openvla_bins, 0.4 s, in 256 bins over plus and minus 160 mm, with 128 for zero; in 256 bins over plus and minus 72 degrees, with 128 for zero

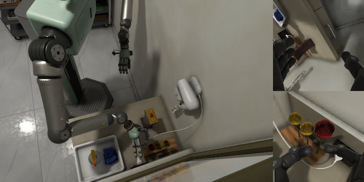R 62 318 1104, 65 70 30, -44 66 -61, 20, tips 0 -20 129, 23 101 131, 0 18 131, -23 101 131. L -73 -159 1294, 6 92 39, 30 -39 87, 94, tips 0 57 145, 23 -55 147, 0 -55 147, -23 -55 146. Base. Camera 2064, 14 -40 -91

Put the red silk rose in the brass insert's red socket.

134 144 135 134 149 131 41 128 128 128 128 128 128 128 128 128 128 128 128 128 128 128 128 128 128 193 128 128 128 128 128 128 128 128 128 128 128 128 128 128 128
